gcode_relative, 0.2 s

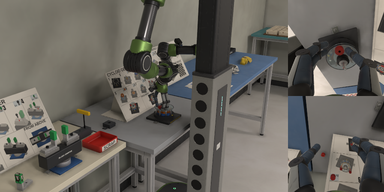R 290 -219 133, 0 0 -100, -26 97 0, 81, tips 0 -50 145, 12 49 147, -12 48 147. L 154 63 92, 0 0 -100, 93 -37 0, 42, tips 0 32 146, 12 -27 147, -12 -28 147. Base. Camera -832 1705 856, 52 -78 -35, -83 -56 0

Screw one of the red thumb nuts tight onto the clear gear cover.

T1 G91 G1 X0.0 Y0.0 Z0.0 A0.0 B0.0 C0.0 S80.9
T2 G91 G1 X-4.5 Y2.5 Z1.6 A0.0 B0.0 C0.0 S64.9
T2 M100 (thumb) 0.0 1.2 0.2
T2 M100 (index) 0.0 -1.4 0.0
T2 M100 (middle) 0.0 -1.5 0.0
